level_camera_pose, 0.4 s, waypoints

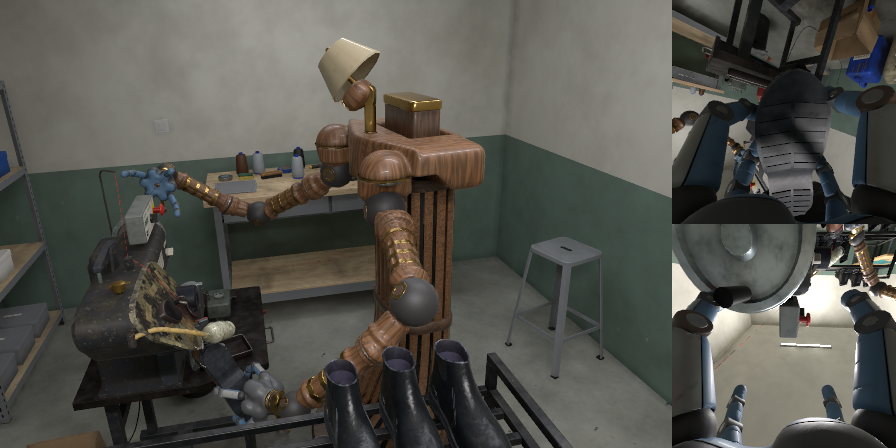R -669 530 1752, 12 1 -99, 71 -70 8, 195, tips 0 -109 179, 110 0 179, 0 110 179, -110 0 179. L -315 982 1249, -63 35 70, -15 82 -55, 97, tips 0 76 178, 45 -6 179, 11 -40 178, -70 3 178. Base. Camera 1823, -1 36 93, 100 4 0
R333633688512501401571430508195t500500500i500500500m500500500r500500500 L421745562437535570485582445097t500500500i500500500m500500500r500500500 B500500500

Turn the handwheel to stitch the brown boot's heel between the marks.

R333633688512500401570429508195 L421745562438537569489583446082t502466494i454526474m484545474r530473492
